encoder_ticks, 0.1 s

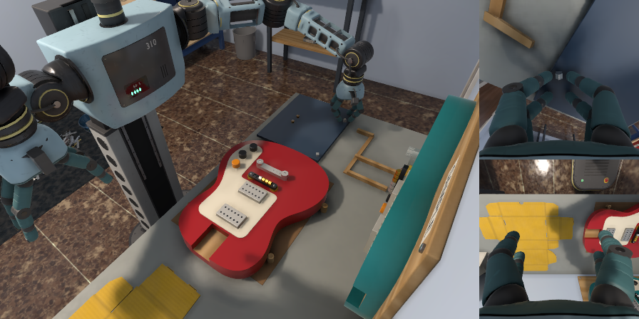R joints 0 108 28 113 -61 107 122, 354 -360 321, 0 0 -100, 0 100 0, 112, tips 19 -66 131, 19 66 131, -19 66 131, -19 -66 131. L joints 87 62 -105 70 -86 74 -141, 514 456 23, -1 1 -100, -86 -51 1, 19, tips 18 18 131, 19 -17 131, -19 -18 131, -19 18 131. Torso joints 678. Base. Camera 776 -415 684, -47 53 -71, 80 60 -7
2047,3278,2367,3337,1352,3260,3438,112,19,-66,131,19,66,131,-19,66,131,-19,-66,131,3041,2751,852,2845,1072,2890,440,19,18,18,131,19,-17,131,-19,-18,131,-19,18,131,678,0,0,2048

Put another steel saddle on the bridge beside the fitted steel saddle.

2045,3280,2367,3337,1353,3259,3438,112,19,-66,131,19,66,131,-19,66,131,-19,-66,131,3040,2750,851,2844,1070,2888,441,10,18,13,131,19,-14,131,-19,-13,131,-19,13,131,678,0,0,2048
